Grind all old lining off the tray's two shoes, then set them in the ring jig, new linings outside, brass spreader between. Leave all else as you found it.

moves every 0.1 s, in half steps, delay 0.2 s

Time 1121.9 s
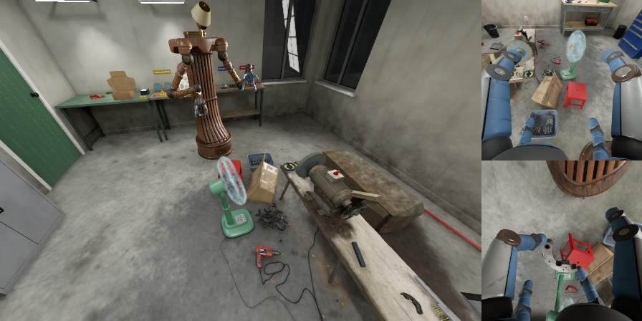C537 R379679728502600495592496460087t500448678i616500677m500555678r384500677e284633770 L525606752501550413436434462195t500610679i610500679m500390679r390500679e497638888

B499508500
B499505500
hold
B502504500
B504508500
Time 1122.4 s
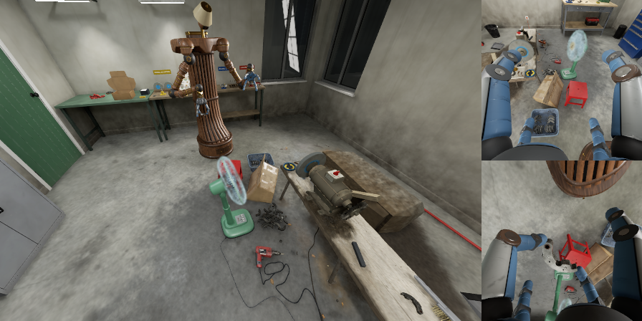C537 R382679731502600495592496460087t500448678i616500677m500555678r384500677e287633773 L528606755501550413436434461195t500610679i610500679m500390679r390500679e500638891

B506514500
B507518500
B509523500
B511528499
B513532499
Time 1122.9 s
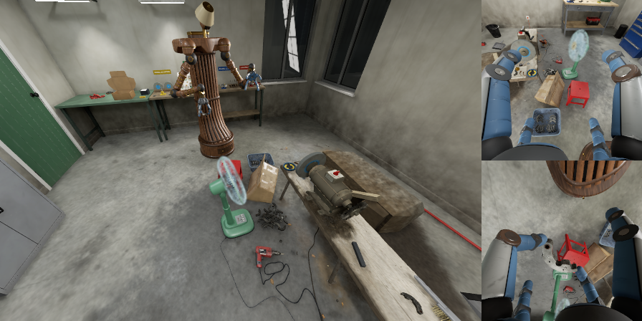C537 R390679733502600495592496460087t500448678i616500677m500555678r384500677e295633776 L536606757501550413436434461195t500610679i610500679m500390679r390500679e508638893

B514536500
B516540500
B518544500
B519547499
B520551499
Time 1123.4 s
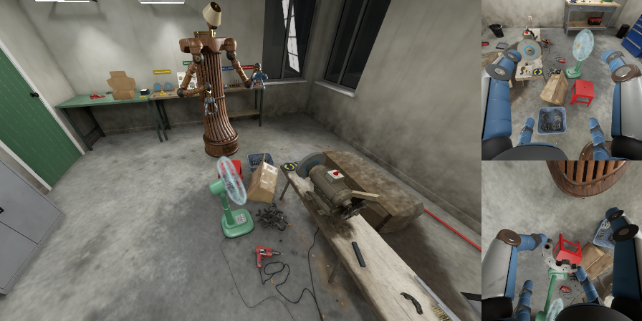C537 R410679741502600495591496460087t500448678i616500677m500555678r384500677e316633783 L556606764501550413436434461195t500610679i610500679m500390679r390500679e529638900

B521554500
B523557500
B524560500
B525562499
B525564499
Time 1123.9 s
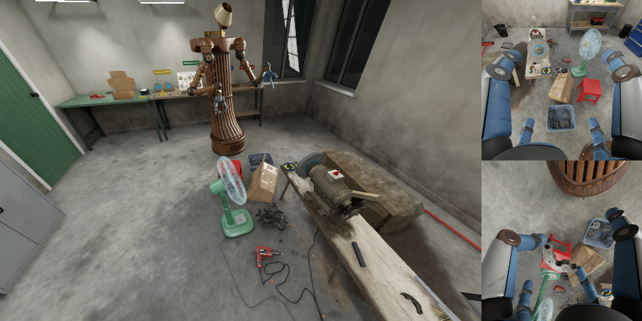C537 R441679751502600495591496460087t500448678i616500677m500555678r384500677e346633794 L586606775501550413436434462195t500610679i610500679m500390679r390500679e559638911

B526565499
B527567500
B527568500
B527569499
B528569499
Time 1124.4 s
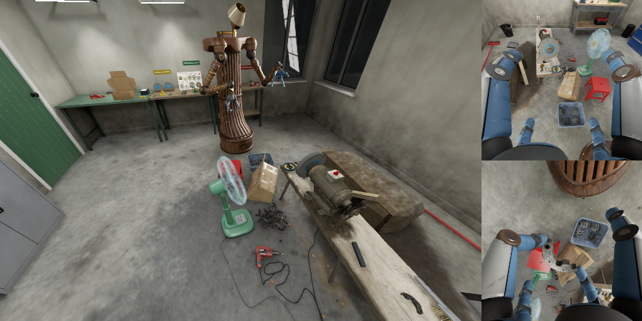C537 R481679765502600495591496459087t500448678i616500677m500555678r384500677e383633807 L627606788500550413435434462195t500610679i610500679m500390679r390500679e596638923

B528569499
B528569500
B527569500
B527568499
B526566499
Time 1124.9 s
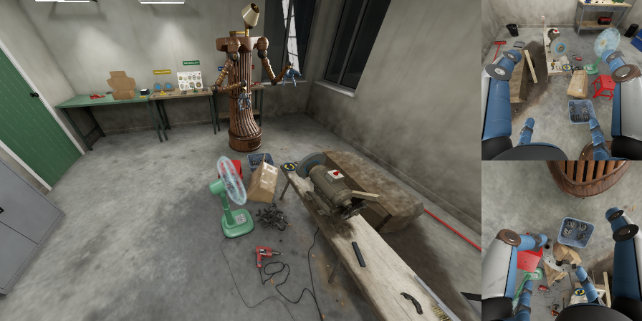C537 R516679777502600495591496459087t500448678i616500677m500555678r384500677e421633820 L662606800500550413435434462195t500610679i610500679m500390679r390500679e635638936

B526564500
B525563500
B524561499
B523558499
B522555500
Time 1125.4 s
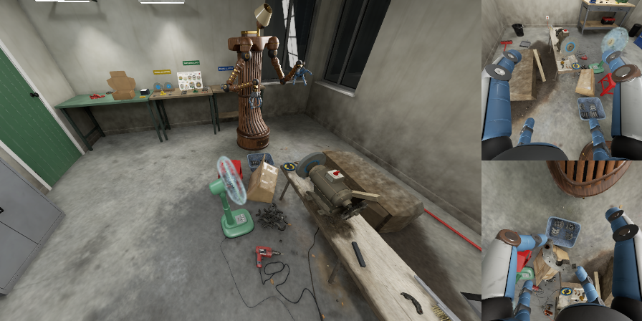C537 R551679789502600495591496459087t500448678i616500677m500555678r384500677e457633832 L697606811500550413435434462195t500610679i610500679m500390679r390500679e671638948

B521552500
B520549499
B518545499
B516541500
B515537500
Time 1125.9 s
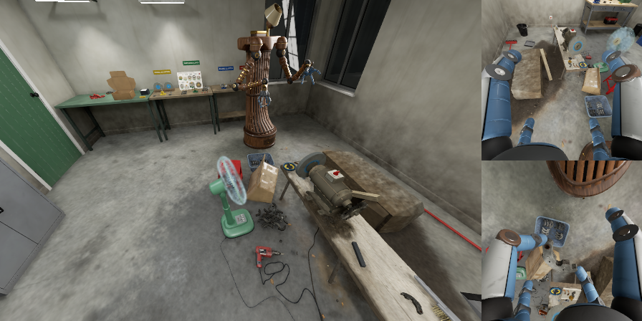C537 R579679799501600495591497459087t500448678i616500677m500555678r384500677e485633842 L726606821500550413435434462195t500610679i610500679m500390679r390500679e699638957

B514534500
B512529500
B510524500
B508520499
B506516499
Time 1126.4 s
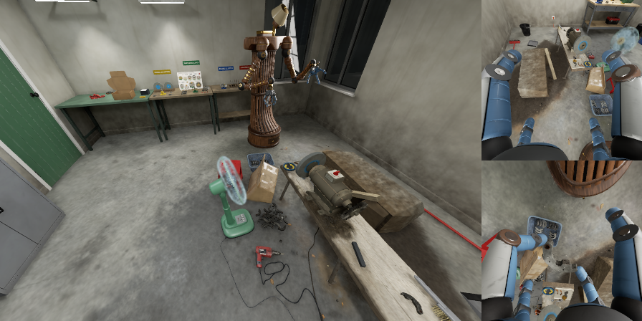C537 R597679804501600495591497459087t500448678i616500677m500555678r384500677e503633848 L744606827500550413435434462195t500610679i610500679m500390679r390500679e717638963

B504511500
B502506500
B502502500
B506503500
B514507500
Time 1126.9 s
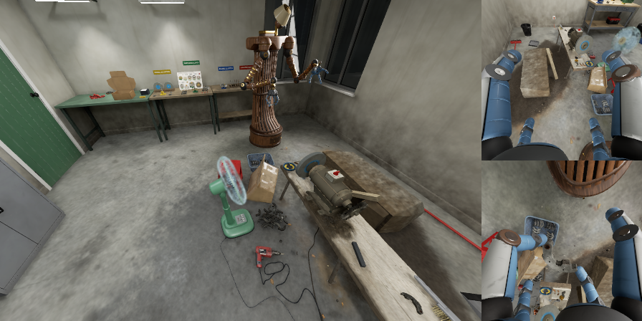C537 R602679806502600495591496459087t500448678i616500677m500555678r384500677e508633850 L749606828500550413435434462195t500610679i610500679m500390679r390500679e722638964

B523512500
B531517501
B538521501
B543523500
B548525500
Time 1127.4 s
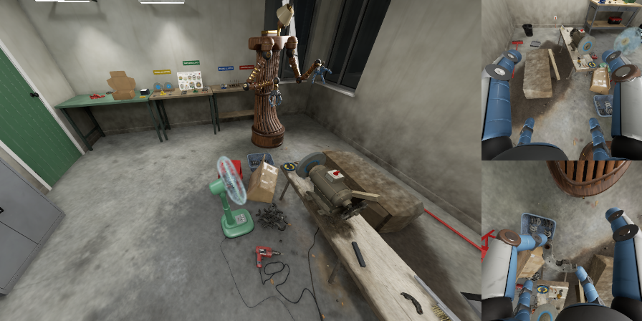C537 R619679799502600495591496459087t500448678i616500677m500555678r384500677e522633844 L765606822500550413435434462195t500610679i610500679m500390679r390500679e736638959

B552528501
B555530501
B557531500
B558531500
B558531501
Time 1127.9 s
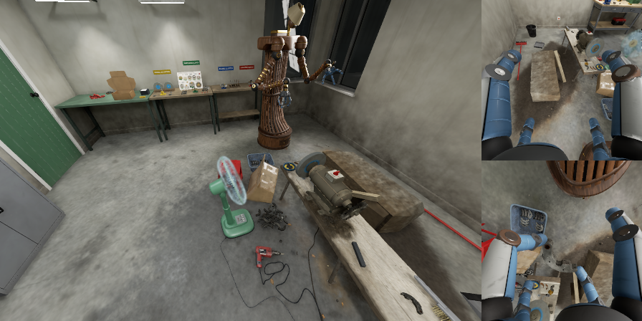C537 R647679788502600495591496459087t500448678i616500677m500555678r384500677e553633832 L793606811500550413435434462195t500610679i610500679m500390679r390500679e767638947

B557530501
B554529500
B550527500
B546524501
B540521501
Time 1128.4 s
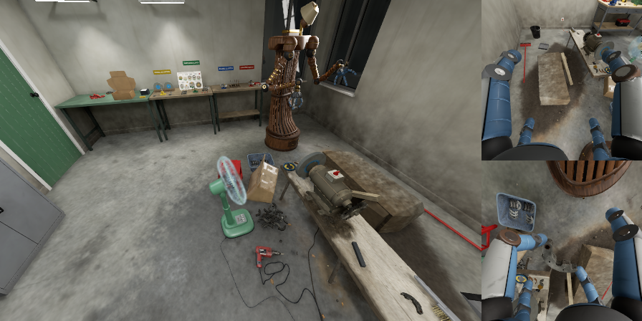C537 R679679776501600495591497459087t500448678i616500677m500555678r384500677e584633819 L825606798500550413435434462195t500610679i610500679m500390679r390500679e798638935

B534518500
B527515500
B519511500
B511506500
hold
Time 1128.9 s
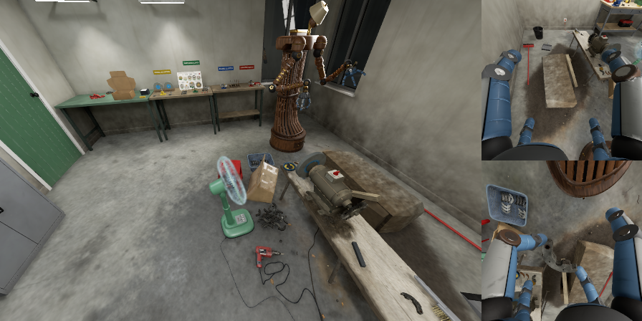C537 R698679769501600495591497459087t500448678i616500677m500555678r384500677e603633812 L844607792500550413436434462195t500610679i610500679m500390679r390500679e816638928

hold
hold
hold
hold
hold
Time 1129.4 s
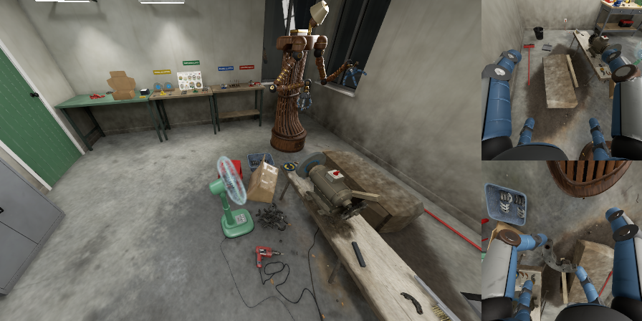C537 R698679768502600495591496459087t500448678i616500677m500555678r384500677e603633812 L844606791500550413435434462195t500610679i610500679m500390679r390500679e817638927

hold
hold
hold
hold
B501499500
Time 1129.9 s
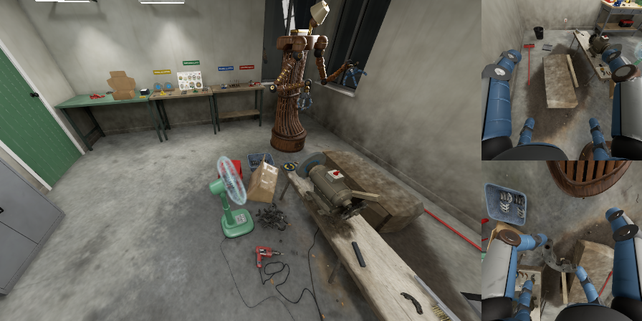C537 R698679768502600495591496459087t500448678i616500677m500555678r384500677e604633811 L844606791500550413435434462195t500610679i610500679m500390679r390500679e817638927

B505496500
B511491500
B519484499
B526478499
B532473499
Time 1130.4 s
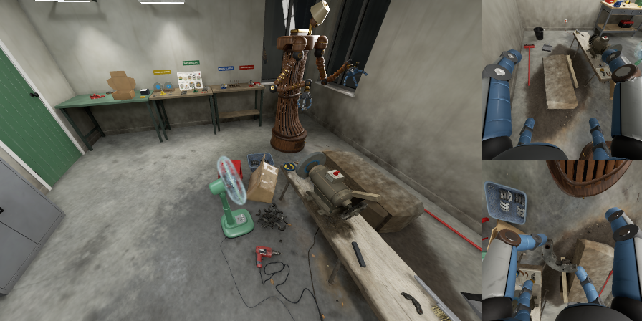C537 R698679763502600494591496459087t500448678i616500677m500555678r384500677e604633806 L844606786500549413435434462195t500610679i610500679m500390679r390500679e817638921

B538468499
B543464498
B546461498
B549459499
B551457499
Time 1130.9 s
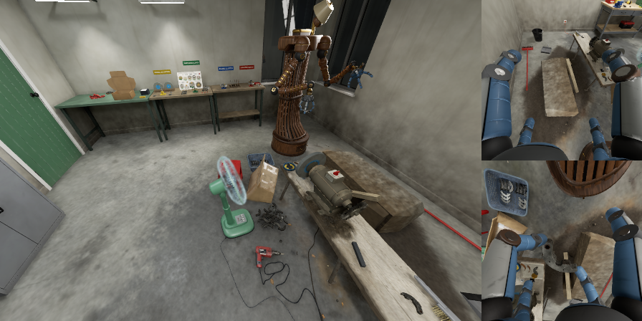C537 R698679735502600495591496459087t500448678i616500677m500555678r384500677e604633779 L844606757500550413435434462195t500610679i610500679m500390679r390500679e818638893

B552456498
B552455498
B552456498
B550458498
B547461498
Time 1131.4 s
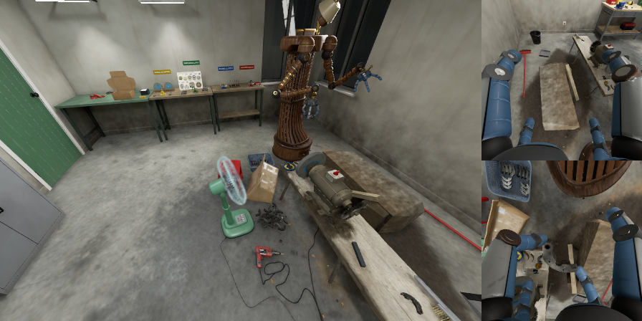C537 R697679694502600495591496458087t500448678i616500677m500555678r384500677e603633742 L843606715499550413435434463195t500610679i610500679m500390679r390500679e818638855

B542464499
B537468499
B532473499
B526478499
B520484499
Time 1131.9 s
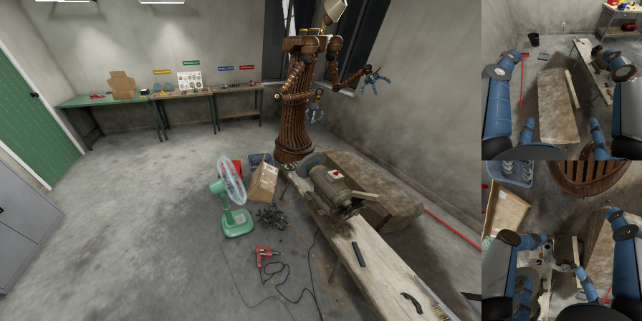C537 R695679667502600495590496458087t500448678i616500677m500555678r384500677e602633714 L842606687499550413435434463195t500610679i610500679m500390679r390500679e818638825

B513490500
hold
hold
hold
hold
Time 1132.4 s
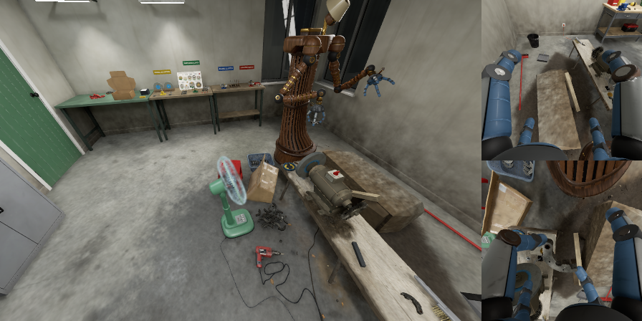C537 R696679661502600495590496458087t500448678i616500677m500555678r384500677e602633706 L842606681499550413435434463195t500610679i610500679m500390679r390500679e818638818

hold
hold
hold
hold
hold
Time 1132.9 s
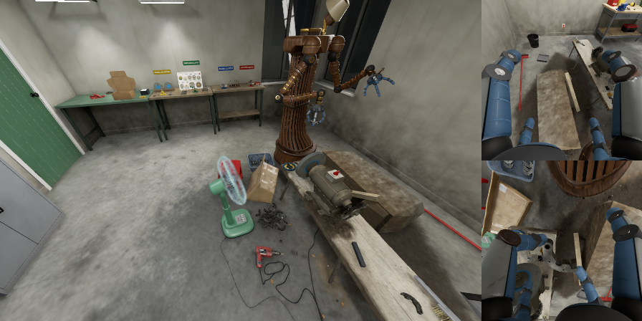C537 R696679661502600495590496457087t500448678i616500677m500555678r384500677e602633706 L842606681499550413435434463195t500610679i610500679m500390679r390500679e818638818

B502498500
B508492500
B517483501
B527472500
B534461498
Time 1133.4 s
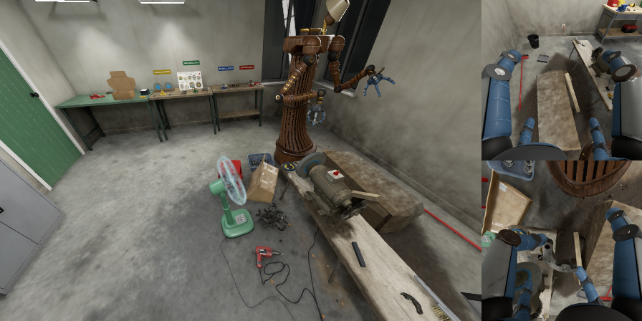C537 R697678658502600494591496458087t500448678i616500677m500555678r384500677e603633701 L843605680499549413435434463195t500610679i610500679m500390679r390500679e818638814

B538454496
B541454499
B544456502
B542461505
B538468505
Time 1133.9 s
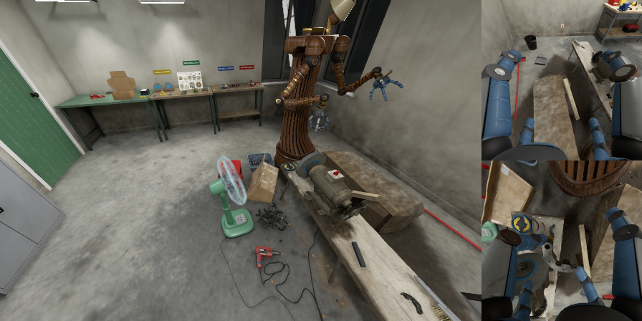C537 R690680623502600496590496457087t500448678i616500677m500555678r384500677e598633670 L836607643499551414434435463195t500610679i610500679m500390679r390500679e814638781

B532474503
B524480502
B515487501
hold
hold
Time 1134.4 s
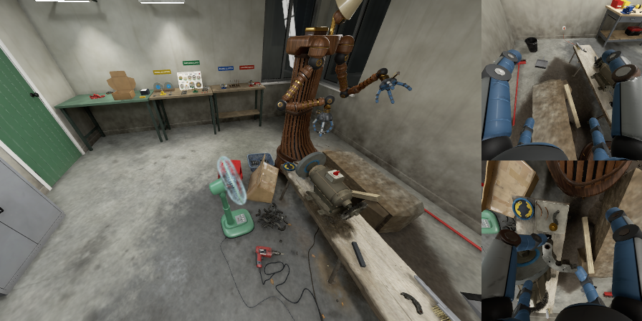C537 R691679604502600495591496459087t500448678i616500677m500555678r384500677e598633649 L837606626500550413435434462195t500610679i610500679m500390679r390500679e812638763

hold
hold
hold
hold
hold
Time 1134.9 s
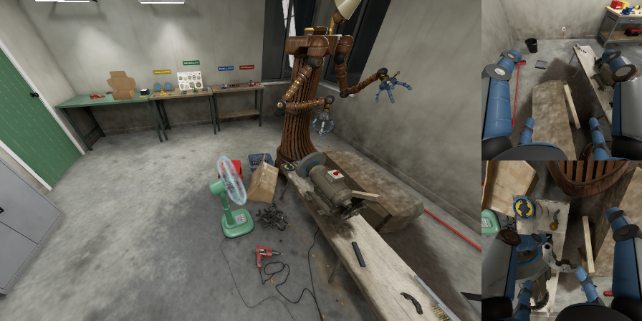C537 R692679605502600495591496459087t500448678i616500677m500555678r384500677e598633648 L838606627500550413435434463195t500610679i610500679m500390679r390500679e812638763

hold
hold
B502499500
B509492499
B520481499
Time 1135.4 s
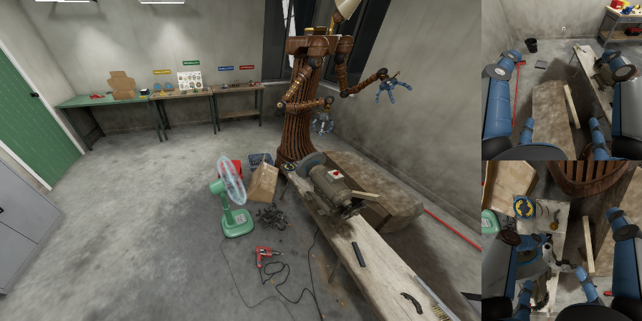C537 R692679605502600495591496458087t500448678i616500677m500555678r384500677e599633648 L837606626500550413435434463195t500610679i610500679m500390679r390500679e812638762

B529472499
B532468498
B527473498
B517484499
hold
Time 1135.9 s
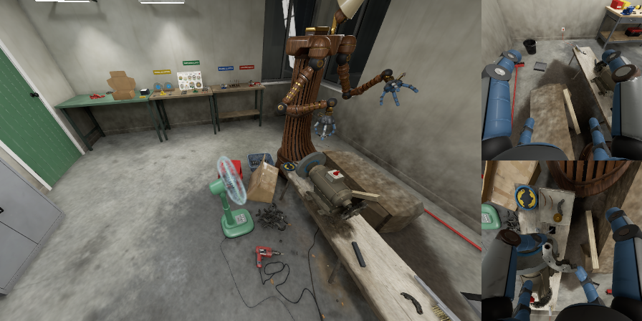C537 R690680584502600496591496458087t500448678i616500677m500555678r384500677e598634629 L836606605499550414435434462195t500610679i610500679m500390679r390500679e812638743

hold
hold
hold
hold
hold
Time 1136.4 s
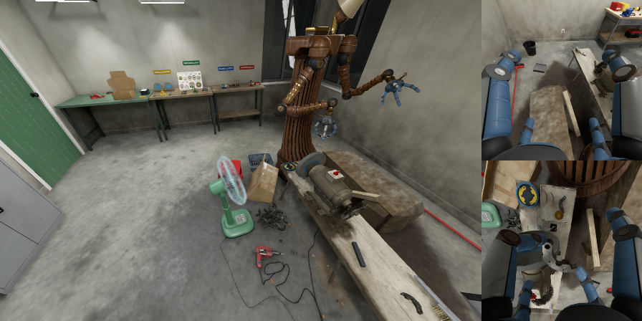C537 R690678585502600494591496458087t500448678i616500677m500555678r384500677e598634627 L836605606499549413435434463195t500610679i610500679m500390679r390500679e811638742

hold
hold
hold
hold
R474516479496488501500
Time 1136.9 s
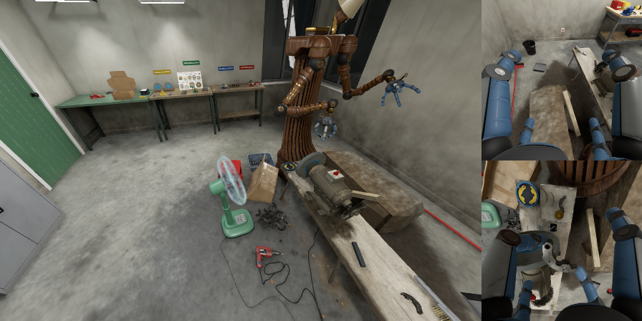C537 R689679584502600495591496458087t500448678i616500677m500555678r384500677e598634627 L835605605499550413435434463195t500610679i610500679m500390679r390500679e811638741

R443530456492474501500
R430536448487470500500
R431536451487470500500e411416511
R433534453488470502500e423422515
R435532450488472502500e449452549
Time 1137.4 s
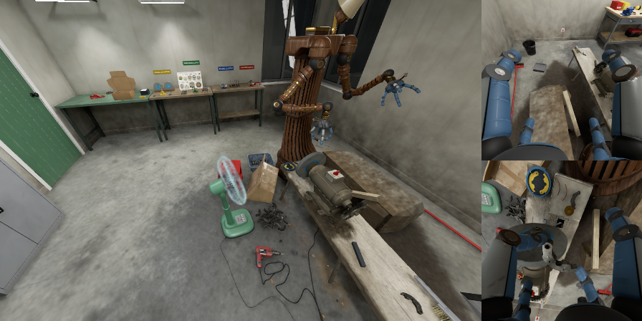C537 R676686574503599488597494478087t500448678i616500677m500555678r384500677e583621627 L835606605499550413435434463195t500610679i610500679m500390679r390500679e812638741

R447534455491478503500e482492573
R464534463492484503500e494500557
R485530473494490502500e496496525
R499526479
R506524481
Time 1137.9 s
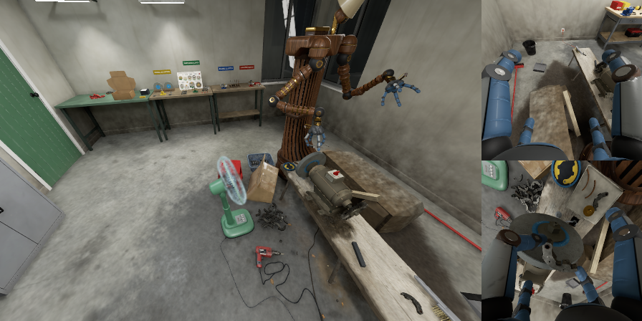C537 R663694563504598481600495497087t500448678i616500677m500555678r384500677e578618636 L836605605499550413435434463195t500610679i610500679m500390679r390500679e811638741

R509522482
R508514491
hold
hold
hold
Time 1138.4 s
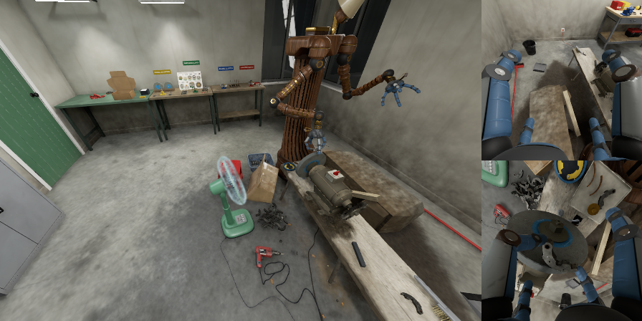C537 R664699560504598481600496497087t500448678i616500677m500555678r384500677e581620634 L836606605499550413435434463195t500610679i610500679m500390679r390500679e811638741

hold
R504502499
R506504498
hold
hold
Rm499458482
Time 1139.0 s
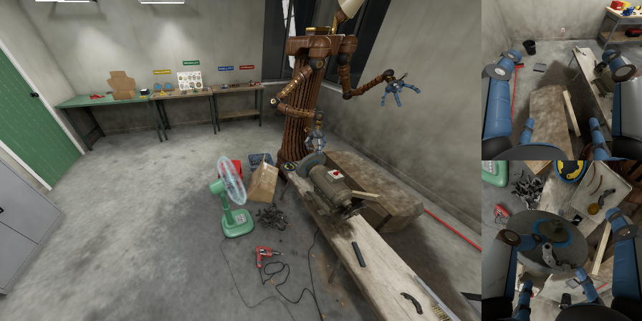C537 R665699560504598481600496497087t500448678i616500677m500555678r384500677e581620634 L836606605499550413435434463195t500610679i610500679m500390679r390500679e811638741

hold
R501500497
R503498495502500499500
R502498493
R504500492
R504502494
hold
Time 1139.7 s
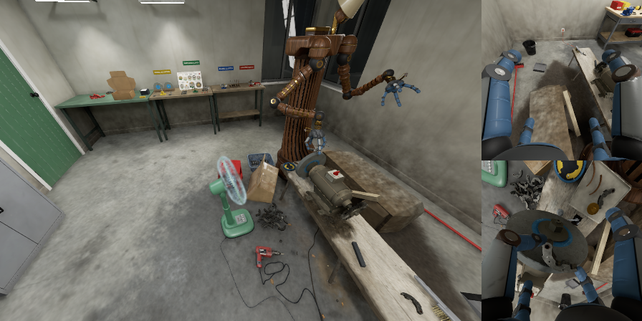C537 R664699559504598482600495497087t500448678i616500677m500555678r384500677e581620633 L836606605499550413435434463195t500610679i610500679m500390679r390500679e811638741

hold
hold
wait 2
R505500496
R506502492
R504502494
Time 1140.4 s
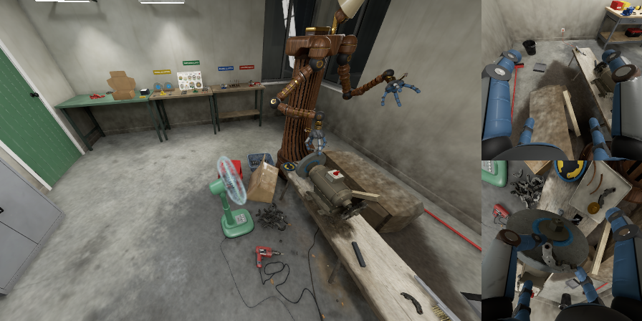C537 R665699558504598482600495497087t500448678i616500677m499555678r384500677e581621633 L836606605499550413435434463195t500610679i610500679m500390679r390500679e811638741

hold
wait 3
R504500499
R503500497
hold
R504502499
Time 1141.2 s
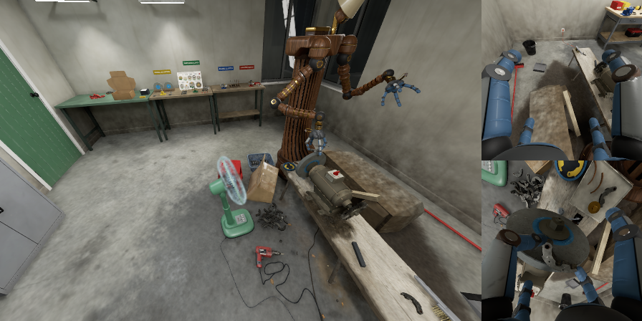C537 R665699557504598482600495497087t500448678i616500677m500555678r384500677e582621632 L836606605499550413435434463195t500610679i610500679m500390679r390500679e811638741

hold
hold
hold
R503500497
hold
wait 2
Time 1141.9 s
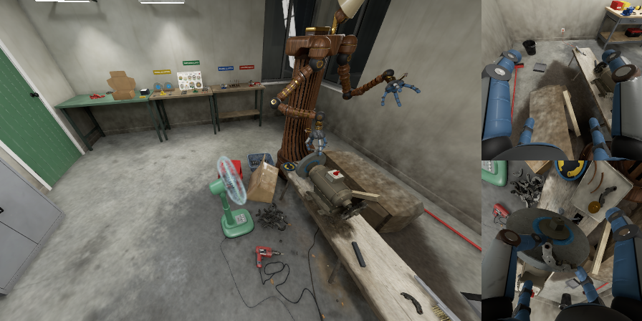C537 R665699557504598482600495497087t500447678i616500677m501555678r384500677e582621632 L835606605499550413435434463195t500610679i610500679m500390679r390500679e811638741

hold
hold
hold
R505502496
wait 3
Rm496459483
hold
hold
R504502494
hold
hold
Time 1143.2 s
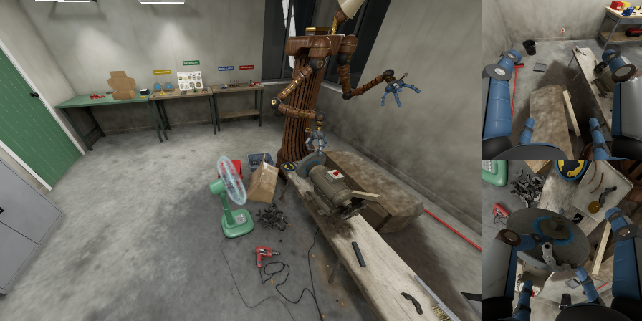C537 R665699557504598482600495497087t500447678i616500677m501555678r384500677e582621632 L835606605499550413435434463195t500610679i610500679m500390679r390500679e811638741

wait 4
R504502494
R506502492m494459483
hold
hold
hold
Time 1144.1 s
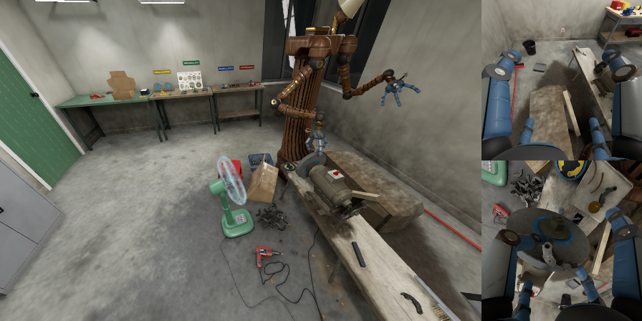C537 R665699556504598482600495497087t500447679i616500677m502554678r384500677e582621631 L835605605499550413435434463195t500610679i610500679m500390679r390500679e811638741

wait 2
R501500504
R498500513
R498500513500502500500
Rm501459484
hold
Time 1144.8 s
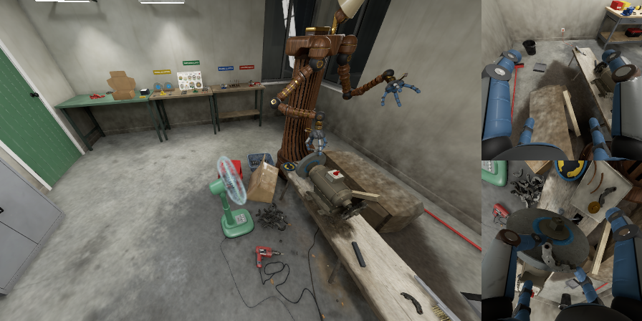C537 R665699558504598482600495497087t500447678i616500677m495554678r384500677e582621633 L836606605499550413435434463195t500610679i610500679m500390679r390500679e811638741

Rm504459484
R502498499503500501500
R500474506514500504500
R499450509523496507500
R504452488528482508500e511498437
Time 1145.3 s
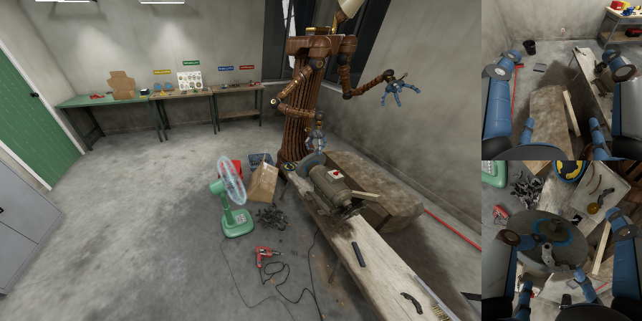C537 R664698559504599484600496496087t500447678i616500677m497554678r384500677e582621631 L836606605499550413435434463195t500610679i610500679m500390679r390500679e811638741

R511468463530466509500e520498409
R516482440528460508500e526488388
R520492422523462505500
R524500410520468504500
R530506401516482503500
